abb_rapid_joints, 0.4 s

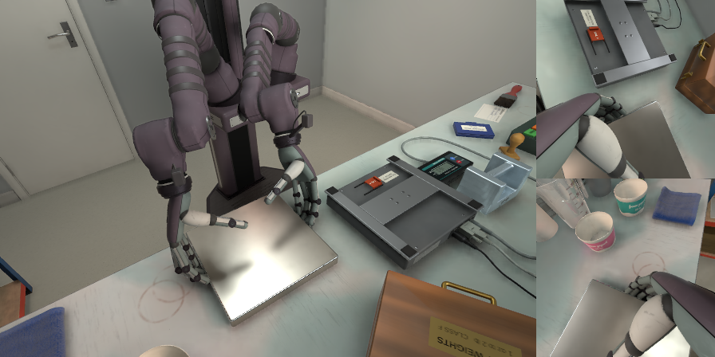R joints 16 39 -19 77 4 31 75, 671 -547 63, 54 48 -69, -2 -81 -58, 114, tips 15 -25 137, 21 110 141, 4 113 140, -12 113 135, -28 111 118. L joints -56 82 -22 50 -10 35 152, 688 -375 71, 40 -76 -51, -30 -63 71, 114, tips 15 24 137, 21 -110 140, 4 -113 140, -12 -112 135, -28 -111 118. Torso joints 521. Camera 1039 -691 551, -62 46 -63, 64 76 -7
T_ROB_R: MoveAbsJ [16.3,39.0,-19.2,76.5,4.4,31.2,75.3], vmax, fine, tool0;
T_ROB_R: g_MoveTo 114.2;
T_ROB_R: Set_thumb [15.1,-24.6,137.3];
T_ROB_R: Set_index [21.1,110.5,140.9];
T_ROB_R: Set_middle [4.2,113.1,140.0];
T_ROB_R: Set_ring [-12.2,113.4,135.2];
T_ROB_R: Set_little [-28.1,111.1,118.1];
T_ROB_L: MoveAbsJ [-56.2,82.3,-21.5,49.8,-9.9,34.7,151.9], vmax, fine, tool0;
T_ROB_L: g_MoveTo 114.2;
T_ROB_L: Set_thumb [15.2,24.4,137.4];
T_ROB_L: Set_index [21.1,-109.6,140.3];
T_ROB_L: Set_middle [4.3,-112.6,140.1];
T_ROB_L: Set_ring [-11.9,-112.5,135.4];
T_ROB_L: Set_little [-28.0,-111.1,118.1];
Set_torso [521.4];

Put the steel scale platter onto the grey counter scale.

T_ROB_R: MoveAbsJ [15.1,36.8,-18.9,75.9,4.5,34.8,76.1], vmax, fine, tool0;
T_ROB_R: g_MoveTo 104.6;
T_ROB_R: Set_thumb [15.1,-24.4,137.4];
T_ROB_R: Set_index [20.5,106.1,141.3];
T_ROB_R: Set_middle [3.3,99.1,142.0];
T_ROB_R: Set_ring [-13.6,99.7,137.5];
T_ROB_L: MoveAbsJ [-56.4,79.9,-20.4,49.8,-9.0,35.5,151.0], vmax, fine, tool0;
T_ROB_L: g_MoveTo 105.7;
T_ROB_L: Set_thumb [15.3,24.6,137.4];
T_ROB_L: Set_index [21.1,-109.4,140.3];
T_ROB_L: Set_middle [3.1,-100.4,142.2];
T_ROB_L: Set_ring [-14.1,-102.3,137.5];
T_ROB_L: Set_little [-28.1,-111.1,118.1];
